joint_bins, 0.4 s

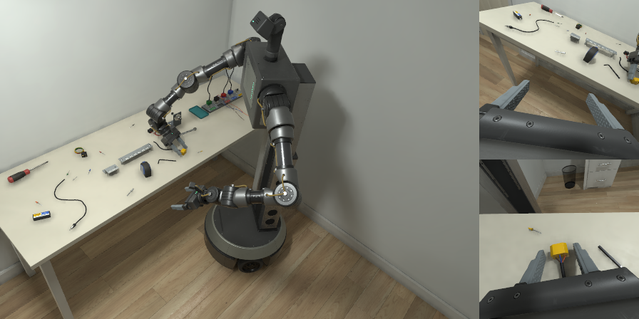R joints 65 -3 -126 31 -65 62 160, 438 -68 23, -64 42 -64, 55 83 0, 54. L joints -9 63 -21 109 -17 -6 -127, 467 371 120, 68 -47 -55, -55 -83 3, 110. Torso joints 858. Base. Camera 538 1486 1404, -20 -71 -67, -98 16 12

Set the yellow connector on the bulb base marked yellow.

126 127 126 126 131 129 129 125 128 128 128 128 128 128 128 255 128 128 128 128
